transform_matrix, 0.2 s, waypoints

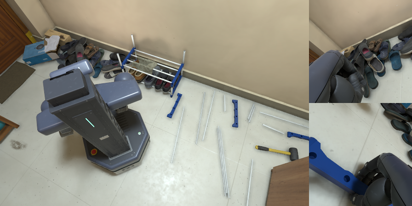R 463 29 18, -1 0 -100, 76 65 -1, 22, tips 15 26 124, 21 62 125, 4 62 126, -13 63 121, -28 58 109. L 539 201 373, 33 -10 -94, -90 28 -34, 0, tips 21 -44 80, 17 -47 124, 7 -43 74, -10 -40 66, -22 -38 60. Base. Camera -572 -179 1586, 46 -14 -88, -38 -92 -5
right matrix: -0.645 0.764 -0.006 0.463 0.764 0.645 -0.002 0.029 0.002 -0.006 -1.000 0.018; gripper: 0.022; thumb: 0.015 0.026 0.124; index: 0.021 0.062 0.125; middle: 0.004 0.062 0.126; ring: -0.013 0.063 0.121; little: -0.028 0.058 0.109
left matrix: -0.293 -0.898 0.329 0.539 -0.956 0.277 -0.098 0.201 -0.003 -0.343 -0.939 0.373; gripper: 0.000; thumb: 0.021 -0.044 0.080; index: 0.017 -0.047 0.124; middle: 0.007 -0.043 0.074; ring: -0.010 -0.040 0.066; little: -0.022 -0.038 0.060
base: 0.000 0.000 0.000

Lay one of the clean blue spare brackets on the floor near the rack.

right matrix: -0.646 0.763 -0.005 0.463 0.763 0.646 -0.003 0.029 0.001 -0.005 -1.000 0.018; gripper: 0.023; thumb: 0.015 0.023 0.124; index: 0.021 0.063 0.126; middle: 0.004 0.064 0.126; ring: -0.013 0.065 0.121; little: -0.028 0.060 0.109
left matrix: -0.293 -0.898 0.328 0.539 -0.956 0.277 -0.098 0.201 -0.003 -0.343 -0.940 0.373; thumb: 0.022 -0.044 0.080; index: 0.017 -0.047 0.125; little: -0.023 -0.039 0.061
